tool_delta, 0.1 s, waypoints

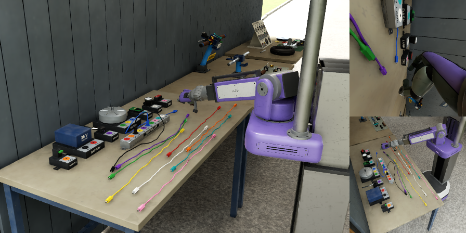R 86 724 2051, 26 60 76, -93 -7 37, 11, tips 17 26 104, 17 69 106, 6 36 87, -9 31 78, -18 33 70. Base. Camera 805, 0 37 93, 100 -1 0

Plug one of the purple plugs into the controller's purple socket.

R509499508500499500499t499499500i500500500m500500500r500500500l500500500 B500501500
